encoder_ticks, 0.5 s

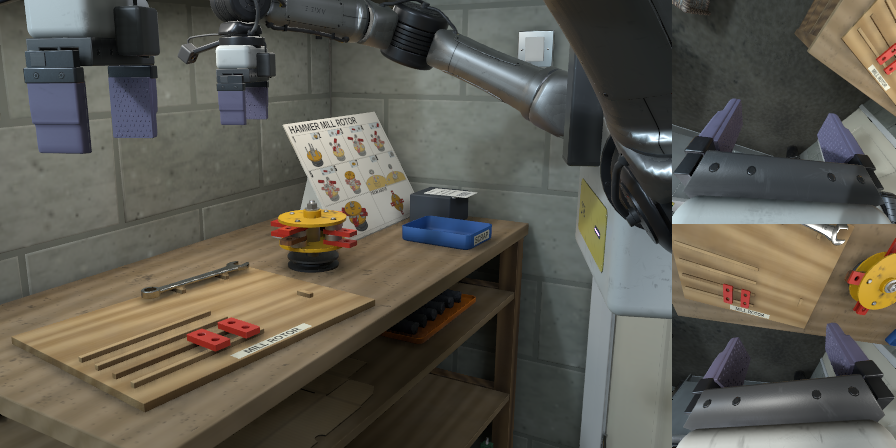R joints 116 31 -101 79 -69 97 -133, 587 -185 323, 0 0 -100, 0 -100 0, 94. L joints -32 137 37 91 129 -85 27, 516 347 352, 0 0 -100, 0 -100 0, 94. Torso joints 425. Base. Camera 214 847 404, 21 -95 -23, -98 -21 -1
3365,2400,903,2944,1263,3154,535,94,1683,3612,2469,3082,3513,1082,2357,94,425,0,0,2048

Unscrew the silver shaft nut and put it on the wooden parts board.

3383,2414,889,2941,1274,3160,713,54,1683,3612,2469,3083,3513,1082,2357,94,425,0,0,2048
